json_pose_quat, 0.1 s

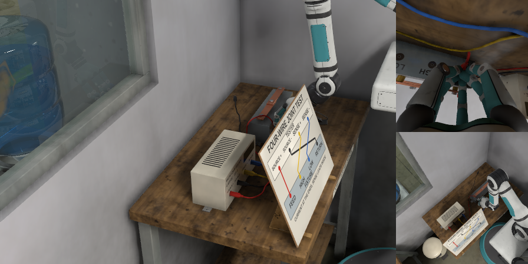R 491 -36 55, 62 0 -79, 47 80 38, 0, tips 0 -11 146, 16 3 145, 3 -1 139, -4 8 144, -8 -3 144. Base. Camera -12 1611 1069, 38 -77 -51, -91 -42 -5
{"arm": {"position": [0.491, -0.036, 0.055], "rotation": [0.310, 0.300, 0.896, 0.106], "gripper": 0.000, "thumb": [0.000, -0.011, 0.146], "index": [0.016, 0.003, 0.145], "middle": [0.003, -0.001, 0.139], "ring": [-0.004, 0.008, 0.144], "little": [-0.008, -0.003, 0.144]}, "base": [0.000, 0.000, 0.000]}

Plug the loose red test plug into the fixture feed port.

{"arm": {"position": [0.493, -0.036, 0.057], "rotation": [0.313, 0.300, 0.895, 0.107], "gripper": 0.001, "thumb": [0.000, 0.005, 0.135], "index": [-0.006, 0.002, 0.131], "middle": [-0.006, -0.008, 0.131], "ring": [0.006, -0.008, 0.131], "little": [0.011, 0.003, 0.130]}}
